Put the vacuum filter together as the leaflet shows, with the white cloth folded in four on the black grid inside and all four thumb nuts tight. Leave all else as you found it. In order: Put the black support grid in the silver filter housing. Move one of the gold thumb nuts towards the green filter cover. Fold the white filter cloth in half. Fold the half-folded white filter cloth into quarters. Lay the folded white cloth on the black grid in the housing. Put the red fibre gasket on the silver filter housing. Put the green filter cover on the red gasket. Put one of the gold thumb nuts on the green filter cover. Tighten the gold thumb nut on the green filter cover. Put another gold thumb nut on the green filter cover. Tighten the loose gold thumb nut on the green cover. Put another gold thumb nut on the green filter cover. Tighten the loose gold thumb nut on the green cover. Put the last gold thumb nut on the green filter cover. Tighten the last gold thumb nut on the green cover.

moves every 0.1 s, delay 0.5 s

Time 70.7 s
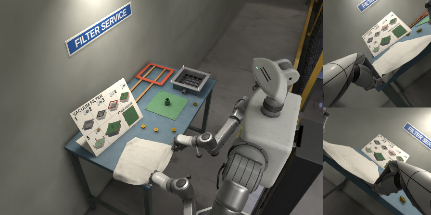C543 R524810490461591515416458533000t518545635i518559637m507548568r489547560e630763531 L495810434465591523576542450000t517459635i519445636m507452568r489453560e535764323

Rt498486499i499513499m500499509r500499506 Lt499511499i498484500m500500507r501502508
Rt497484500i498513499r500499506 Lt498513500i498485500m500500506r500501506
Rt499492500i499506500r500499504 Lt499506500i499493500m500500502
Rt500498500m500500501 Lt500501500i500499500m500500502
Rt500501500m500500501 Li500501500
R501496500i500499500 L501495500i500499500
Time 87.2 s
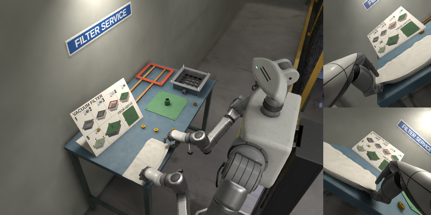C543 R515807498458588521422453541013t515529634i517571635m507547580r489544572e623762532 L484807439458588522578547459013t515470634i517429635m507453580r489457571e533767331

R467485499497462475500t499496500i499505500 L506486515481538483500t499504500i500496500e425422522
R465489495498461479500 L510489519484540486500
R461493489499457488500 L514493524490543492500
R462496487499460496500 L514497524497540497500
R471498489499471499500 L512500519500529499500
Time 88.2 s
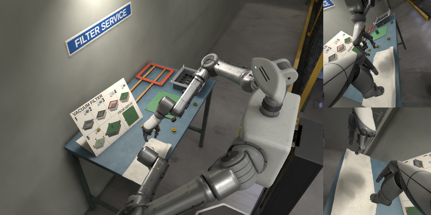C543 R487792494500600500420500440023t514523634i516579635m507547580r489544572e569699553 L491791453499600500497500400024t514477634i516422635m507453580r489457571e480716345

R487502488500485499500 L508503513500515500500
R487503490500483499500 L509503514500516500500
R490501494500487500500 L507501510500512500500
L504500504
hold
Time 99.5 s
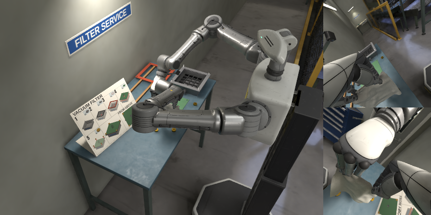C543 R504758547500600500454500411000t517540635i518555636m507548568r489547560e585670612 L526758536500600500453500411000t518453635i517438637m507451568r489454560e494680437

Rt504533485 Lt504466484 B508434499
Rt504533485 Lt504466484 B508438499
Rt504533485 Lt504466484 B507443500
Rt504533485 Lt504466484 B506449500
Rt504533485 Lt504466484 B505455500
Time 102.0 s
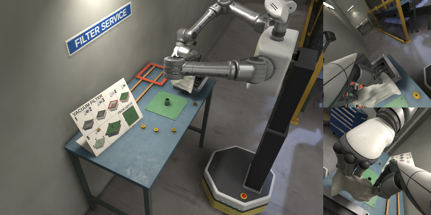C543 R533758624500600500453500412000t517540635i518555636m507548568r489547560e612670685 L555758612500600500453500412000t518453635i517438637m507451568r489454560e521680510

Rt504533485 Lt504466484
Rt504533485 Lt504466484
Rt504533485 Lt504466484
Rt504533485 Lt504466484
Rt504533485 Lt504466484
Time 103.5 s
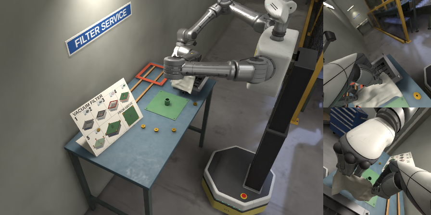C543 R533759625500600500453500412000t517540635i518555636m507548568r489547560e613671685 L555759613500600500453500412000t518453635i517438637m507451568r489454560e521681511

R515520525498500501500t504532485 L515521525498500501500t504466484
R514520524497500502500t504532486 L514520525497500502500t504466484
R513521523496500502500t504532486 L514520523496499503500t504466484
R513521522495500502500t504532485 L514521522496499504500t504466484
R513520522495500503500t504532485 L513520522496500504500t504466484e518510536
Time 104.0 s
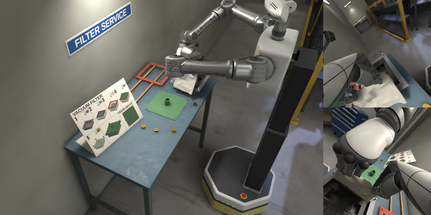C543 R539769638499600497454496411000t517540635i518555636m507548568r489547560e622680692 L561769626499600496453496412000t518453635i517438637m507451568r489454560e524689527

R513520522495501503500t504532485 L513520522496500503500t504466484e520508537
R513519521496500502500t504532486 L513517521496500503500t504466484
R512515519496500502500t504532486e510520500 L512515519497500503500t504466484
R511512518497500502500t504532486e509516500 L511512518497500502500t504466484
R510510517497500502500t504532486e509514500 L511511517497500502500t504466484
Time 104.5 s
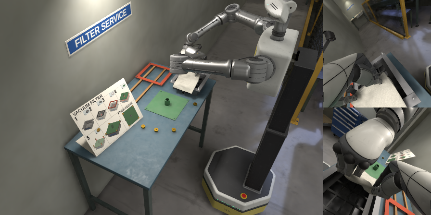C543 R546781652495599489454488412000t517540635i518555636m507548568r489547560e635695698 L569782640495599489454488412000t518454635i517438637m507451568r489454560e532698548

R510511517497500502500t504532486 L511510517497500502500t504466484
R510510517497500502500t504532486 L511509517498500502500t504466484
R509508515497500501500t504532485 L509507515498500502500t504466484
R507505510t504532485 L507505510499500502500t504466484
R504503505499500500500t504532486 L504502505t504466484
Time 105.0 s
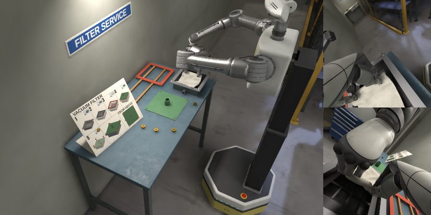C543 R552790663491598482454480413000t517540635i518555636m507548568r489547560e642704699 L574790651491598481454479414000t518454635i517438637m507451568r489454560e542701563

Rt504532486 L502500501500500501500t504466484
Rt504532486 Lt504466484
Rt504532486 Lt504466484
Rt504532486 L501499498t504466484
Rt504532486 Lt504466484
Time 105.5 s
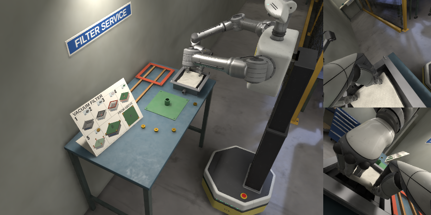C543 R556794670488597477455474415000t517540635i518555636m507548568r489547560e646709699 L579794659488597477455474415000t518454635i517438637m507451568r489454560e550704571

Rt504532486 Lt504466484
R499498498t504532486 L500499497t504466484
Rt504532486 Lt504466484
Rt504532486 Lt504466484
Rt504532486 L500499498t504466484
Rt504532486 Lt504466484
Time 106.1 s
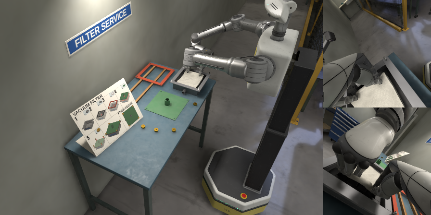C543 R556795670488597477455474415000t517540635i518555636m507548568r489547560e646709699 L579795659488597477455474415000t518454635i517438637m507451568r489454560e550704571

Rt504532486i506470485 Lt504467485i507534484
Rt503523490i504480490m500500502r500499502 Lt502477490i504525489m500500502r500501502
Rt500506497i500499498m500498507r500499506 Lt500498497i502507496m500502507r500501506
Rt499494499i498512500m500499508r500497508 Lt498512499i498495498m499500508r500500508
Rt499492500i498515501r500498508 Lt498514499i497492499m499500507r500500507
Rt498491501i498513500m500500503r500499505 Lt498514499i497491500m500500506r500501505
Rt499496501i499504500m500500502r500500503 Lt499506500i499496500m500501504r500502503
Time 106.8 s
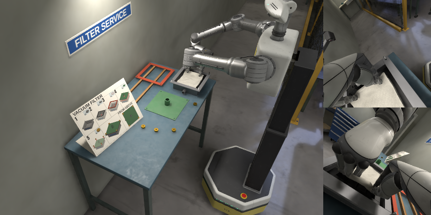C543 R556795670488597477455474415000t517540635i518555636m507548568r489547560e645709699 L578795658488597477455474415000t518454635i517438637m507451568r489454560e550704571

Rt500499500i500499500m500500502 Lt500501500
R501498499i500498500m499500502 Li500501500
R501494499m499500502 L501494499
R501488499 L501489498t500499500
R500480498m500500501 L500480497
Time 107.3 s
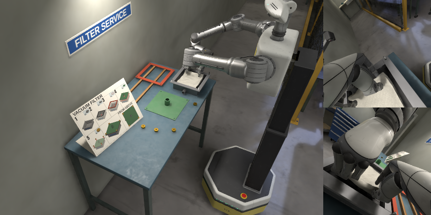C543 R556795670488597477455474415011t515532635i516570635m507547577r489544571e645709699 L578795658488597477455474415011t515469634i516430635m507452580r489456571e550704571

R498473498500501500500t500499500i500501500e500483504 L499474494
R494471498502506499500 L493470484502495499500
R490473498504511497500t500499500i500502500 L485471470505490499500e469480467
R486477498505517495500t500498500i500502500 L476475455507485498500e460489446
R484479498506520493500t500499500 L472478445508483497500e460500434
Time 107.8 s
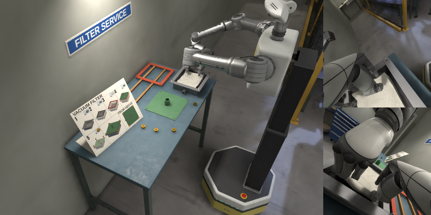C543 R556792671488597477455474415009t515532634i516569636m506547580r489544571e646708699 L578792658488597477455474415010t516468634i516431635m507453580r489456571e550703571

R483482498507522493500t500497500i500503500 L471480441509482497500e464509424
R482481498507522494500t500499500i500501500 L472480442509481497500e472510423
R482482498507522494500t499496500i499504500 L473481444508481497500e480511424
R483483498507520494500t500499500i500501500 L474483447507483498500e487509428
R487487498506516496500t500497500i500503500 L480487458506487499500e494508444
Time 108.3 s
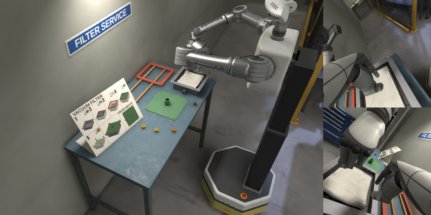C543 R551779671490598484439481423012t515530634i517571635m507547580r489544571e647695702 L572778646492598483469482407009t516467634i516431635m507453580r489456571e537694557

R492490499504510498500i500502500e466459475 L487491472504491499500e498504463
R497494501502505499500e482481486 L494495486
Re493496495
hold
hold
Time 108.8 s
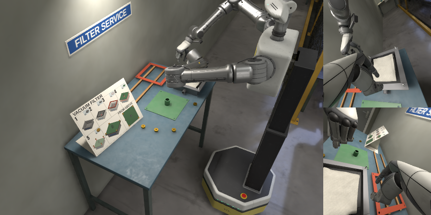C543 R542771671499600497414497450017t515527634i517574636m507547580r489544571e634669697 L558768619499600497499497400009t516467634i516431635m507453580r489456571e523699518

hold
hold
R502499495
R502499495
hold
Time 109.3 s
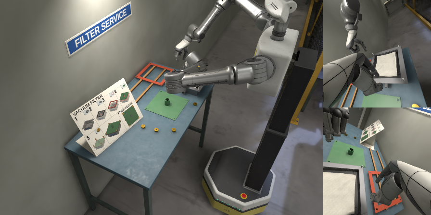C543 R541770672500600499410500456019t514526634i517576636m507547580r489544571e625657690 L555767614500600500504500400009t516467634i516431635m507453580r489456571e523700508

hold
hold
Rt500498500i500503500m500500501
Rt498490502i501513502m499501513
Rt496478502i503524502m498517539
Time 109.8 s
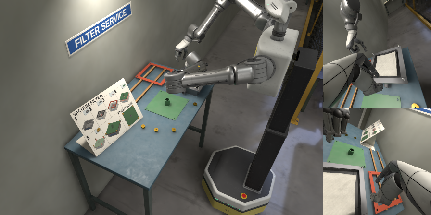C543 R541769671500600500410500456019t514526634i517576636m507547580r489544571e624655689 L555767614500600500504500400009t516467634i516431635m507453580r489456571e523700508

Rt496474500i505528500m498542550
Rt496476496i506521497m499554536
Rt498486497i506512498m502547514
Rm502527502
Rm502512500
Rt500501500i500499500m501502500
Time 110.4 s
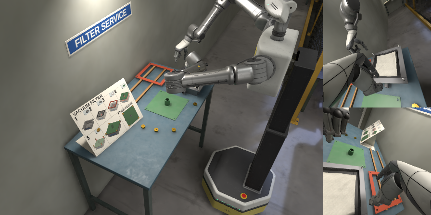C543 R541769671500600500410500456050t512509637i519596638m505555611r489544571e624655689 L555767614500600500504500400009t516467634i516431635m507453580r489456571e523700508

Rt500501500 L496500494500498500500
R500500498501501499500t500502500i500502499m500500499 L489501485500495500500
R497500498502502498500t500502500i501501499m500497500e495505498 L477503471500491500500
R494499498502503496500t500506501i500503499m500498500e496509500 L465504456501487500500
R493499500502504496500t500514502i500499500m500494501r500500498e495510500 L458505447501484500500
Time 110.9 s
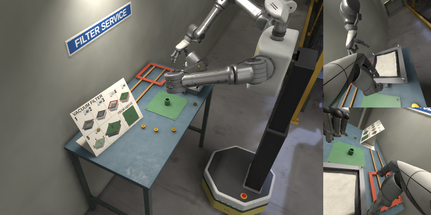C543 R541769671500600499410500456104t509490633i525611635m507612635r489544571e624655689 L555767614500600500504500400009t516467634i516431635m507453580r489456571e523700508

R493499501502503496500t500502500i500504498m500497500r500499500e492509498 L455505444500482500500
R493499502502503496500t500500499i501503498m500495500r500500501e493509498 L455506444499482500500
R493499503502504496500t500498499i501505498r500500501e492508497 L456505445500482500500
R493500503502504496500t500503500i501500498m500495500e490507495 L460505443500482500500
R492500503502503496500i500497498m500496500e489507494 L464505439499482500500
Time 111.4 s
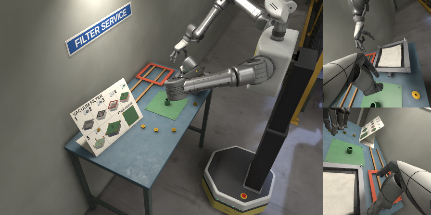C543 R538769672505600501409505459092t510498634i525604637m507608635r489544571e622656688 L542769598500600501522501402009t516467634i516431635m507453580r489456571e525700488

R492500502502503496500t501504500m500495500 L469504436499482501500
R493500501502504496500t501504500i500500499m500496500 L474503433500483501500
R493500501502504496500t501504500i500498500m500495500 L483503431500485500500
R492500501502504496500t501504500i500495500m500496500 L489501430500487500500e531476459
R490502501502507498500t501504500m500495500e487508492 L495500430499488500500
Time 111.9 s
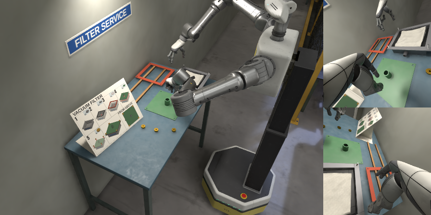C543 R534770674512599504407513465084t510501634i526601636m507601635r489543571e618658686 L520772568501600500551500414009t516467634i516431635m507453580r489456571e534696461

R488503502501513501500t501504500i500496500m500496500e486503489 L500500429499488500500
R487505502501517504500t501504500i500495500m500495500e485499486 L503500434500489500500
R487504500501519507500t501504500e490502492 L504499443500490500500
R489507497500519507500t501504500i500495500m500497500e503520508 L503500449499491500500
R489511495500520509500t501504500i500495500m500496500e515541522 L503500446499491500500
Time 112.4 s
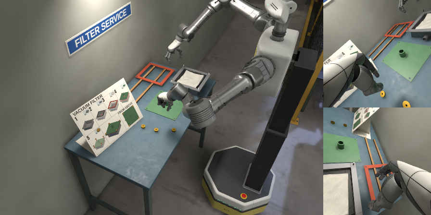C543 R530770675520598506406520473072t511507634i525596636m507594635r489543571e612660682 L511773533500600500572500430009t516467634i516431635m507453580r489456571e550685437

R487514497500524511500t501504500i500495500e517553523 L503500439500490500500
R487518498500525511500t501504500i500495500m500495500 L504499445500491500500
R488524497500523509500t500501500i500499500m500499500 L503499458500493500500
R491534497500519506500t500509499i500495499m500495499r500500498 L502500476500496499500
R495544498500514503500t500501500i500498500m500498500r500501500 L501500490
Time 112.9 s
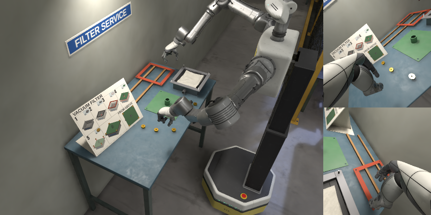C543 R523773674514599502401514502060t512513634i525590636m507589636r489543571e609662680 L512773505500600500582500443009t516467634i516431635m507453580r489456571e564673426

R499542500500510501500t500503500i500495500m500496500r500500501
R501531500501506501500t500503500i500498500m500498500r500500501e494528490
R503517501501503501500t501512498i500495499m500494498r500500498
Rt500500501i500499500m500499500r500500499
R502501500t499497501i500501501m500501501r500500501 L502500499
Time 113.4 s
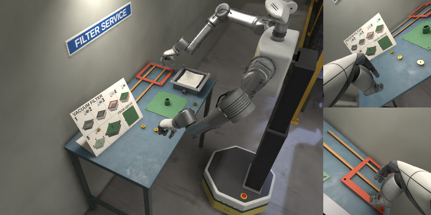C543 R516786672501600499408501539047t514520634i525583635m507583635r489543570e613686685 L513773484500600500588500453009t516467634i516431635m507453580r489456571e573661423

Rt499495501i500501501m500502501r500500501
Rt500499500
hold
hold
R502499502 L503498501
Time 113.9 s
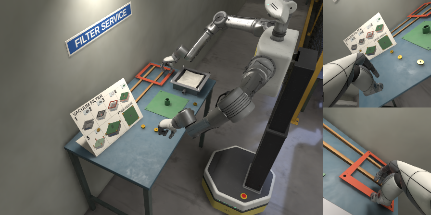C543 R516797672500600500411500546040t514523634i525580635m507579635r489544571e611698682 L513773484500600500588500453009t516467634i516431635m507453580r489456571e574661423

R502499504
L502499501
hold
hold
hold
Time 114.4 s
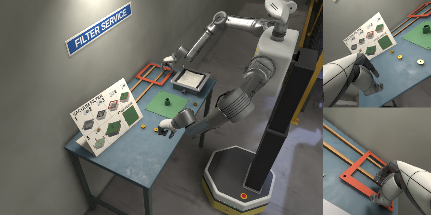C543 R516798672500600500411500546041t514522634i525580636m507580635r489544571e611698682 L513773484501600500588500453009t516467634i516431635m507453580r489456571e573661423

R502506500t500501500i500499500m500499500
R502515500t500502500i500498500m500498500
R502524499t500504500i500497500
R502527500t500501500i500499500
R502522499
R502514500e497512493
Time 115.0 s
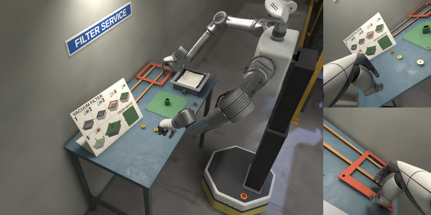C543 R516798673500600500411500546041t514522634i525579636m507580635r489544571e611699682 L513773485501600500588500453009t516467634i516431635m507453580r489456571e573661423

hold
R502501500
L502499500
hold
Rt500502500i500497500m500498500
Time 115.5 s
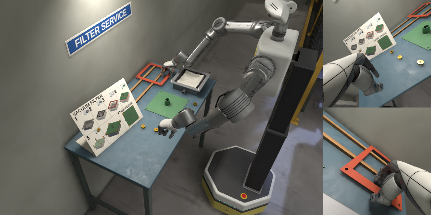C543 R516810673501600500411501546037t514524634i525577636m507578635r489544571e610708679 L513773485501600500588500453009t516467634i516431635m507453580r489456571e573661423

Rt501505500i500494500m500495500
Ri500494500m500495500
Rt501505500i500494500m500495500
Rt501504500i500494500m500495500
Rt501504500i500496500m500495500
Rt501504500i500499499m500495500
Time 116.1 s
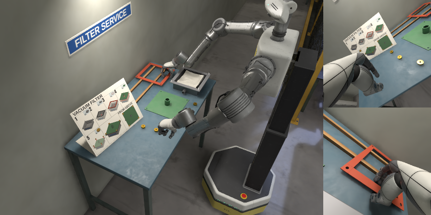C543 R516810673500600500411500546035t514525634i525576636m507577635r489544571e610709679 L513773485501600500588500453009t516467634i516431635m507453580r489456571e573661423

Rt500505499i500495499m500498499
Rt501516495i499489497m500493497r500500498
Rt503526490i498484495m499488494r500500497
Rt503529489i497483494m499487494r500500497
R501499500t503529489i497482494m499486494r500500497
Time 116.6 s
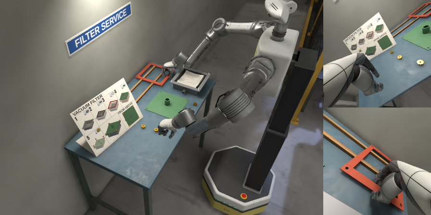C543 R516810673500600500411500546022t515530635i526569636m507569636r489544571e610709679 L513773485501600500588500453009t516467634i516431635m507453580r489456571e573661423

Rt503529489r500500497
Rt503529489i497483494r500500497
Rt503529489r500501497
R501498500t503529489r500501497
R501493500t503529489r500501497
R502486500t503529489r500501497
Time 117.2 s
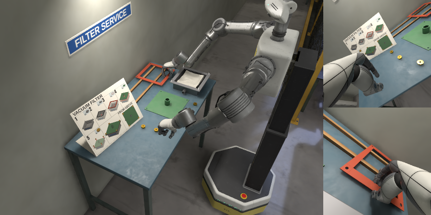C543 R516810673500600500411500546019t516532634i526567636m506568635r489544567e610709679 L513773485501600500588500453009t516467634i516431635m507453580r489456571e573661423

R505474501500499500500t503529489
R508463501500497500500t503529489r500501499
R514452502500494501500t503529489e514459520
R521449501499491501500t503528489e518456522
R528455502499486501500t502528489e525459523
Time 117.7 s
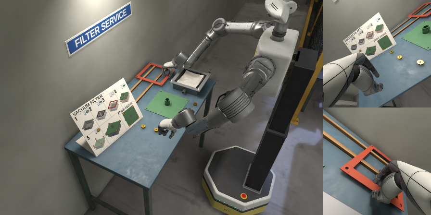C543 R516809673500600500411500546019t516532634i526567636m506568635r489545562e610707680 L513773485501600500588500453009t516467634i516431635m507453580r489456571e573661423

R532466502499481501500t502528490
R534479503499476501500t502528490
R534489503499473501500t502528490
R535496503499471501500t502528490
R535498502499470502500t502528490
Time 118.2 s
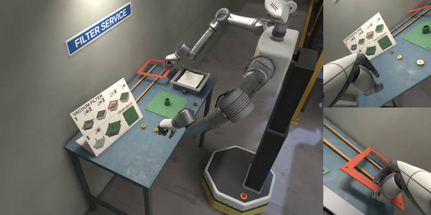C543 R522788673499600500407499537019t516533634i526568636m506568635r489546560e619688690 L513773485501600500588500453009t516467634i516431635m507453580r489456571e573661423

R536499502498470502500t502528490
R536500502498471501500t502528490
R536499502499471501500t502528490
R536499503499471502500t502528490
R536500503498470502500t502528490
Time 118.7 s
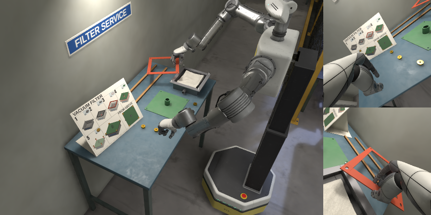C543 R538781674497600499400497493019t516533634i526568636m506568635r489546560e635680699 L513773485501600500588500453009t516467634i516431635m507453580r489456571e573661423

R536500503498470501500t502528490
R535500502499470501500t502528490e504498501
R533501502499472501500t502528490e505505502
R528506503499478500500t502528490e504511502
R521511502498485500500t502528490e500515501
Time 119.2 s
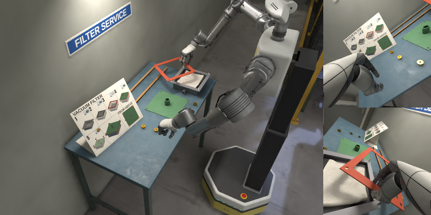C543 R554781674495600497414495449019t516533634i526568636m506568635r489546560e642675701 L513773485501600500588500453009t516467634i516431635m507453580r489456571e573661423

R512513501499492500500t502528490e500516501
R506512500t502528490e498514500
R502507500t502528490e496510499
R501502499499500500500t502528490e497506499
Rt501528490e499502500
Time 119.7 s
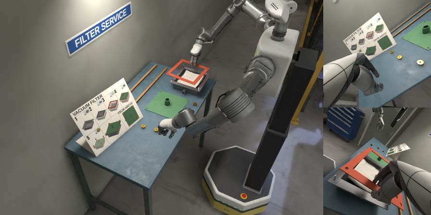C543 R570782675495600494447492415019t516533634i526568636m506568635r489546560e646675702 L513773485501600500588500453009t516467634i516431635m507453580r489456571e573661423

Rt501528490
Rt501528490
Rt501528490
R502500499499500501500t501528490
R502502499499500502500t501528490
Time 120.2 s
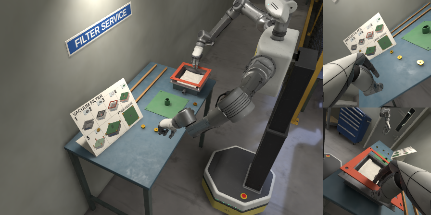C543 R573787675496600492453491412019t516533634i526568636m506568635r489546560e646680702 L513773485500600500588500453009t516467634i516431635m507453580r489456571e573661423

R502504499t501528490
R502505499500500502500t501528490
R501505499t501528490
R501505500t501528490
R501505500t501528490
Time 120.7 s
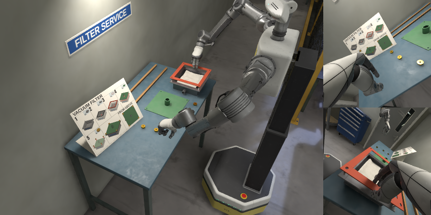C543 R573787675496600492453491412019t516533634i526568636m506568635r489546560e647681703 L513773485501600500588500453009t516467634i516431635m507453580r489456571e573661423

R501505500t501528490
R501505499t501528490
R502505499t501528490
R502505499t501528490
R501505500t501528490
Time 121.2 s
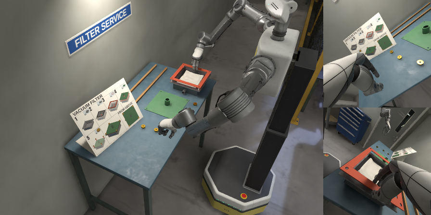C543 R573790675494599492454490412019t516533634i526568636m506568635r489546560e647683703 L513773485501600500588500453009t516467634i516431635m507453580r489456571e573661423

R501505500t501528490
R501505500t501528490
R501504500t501528490
Rt501528490
R502500500t501528490
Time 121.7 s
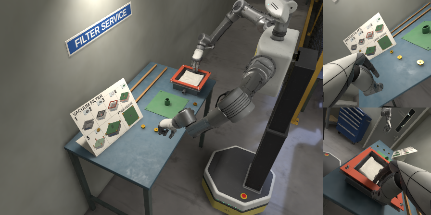C543 R573793675494599492454490412019t516533634i526568636m506568635r489546560e647685702 L513773485501600500588500453009t516467634i516431635m507453580r489456571e573661423

Rt500528490
Rt500528490
R501500500t500523492i498486495m500489495
Rt500509498i499495499m500496499
R501500500500500500500t500499500i500501500m499500500
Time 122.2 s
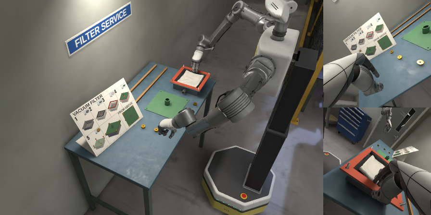C543 R573796675494599492454490412019t516533634i526568636m506568635r489546560e646687702 L513773485501600500588500453009t516467634i516431635m507453580r489456571e573661423

Rm499501500
Rt500499500
Ri500501500m500501500
Rt500498500i500502500m500502500
Rt499494499i500508499m501506499r500499503
Rt499491499i500509499m501508499r500499506
Rt499494500r500497507
Rt500498501i500502500r500499506
